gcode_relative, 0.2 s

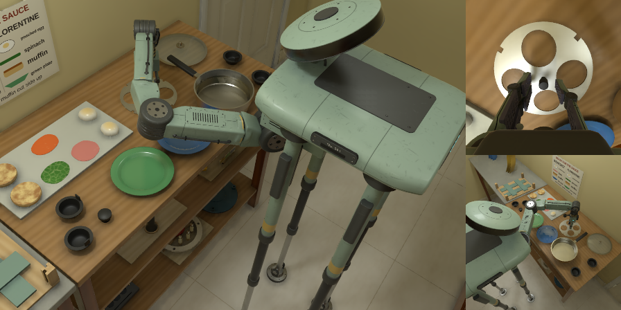R 743 0 42, 0 -1 -100, -71 -71 0, 44. Base. Camera -202 970 1226, 33 -57 -75, -81 -58 9

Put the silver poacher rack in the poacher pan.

G91 G1 X-1.0 Y-0.2 Z-9.3 A0.4 B0.0 C0.0 S3.9
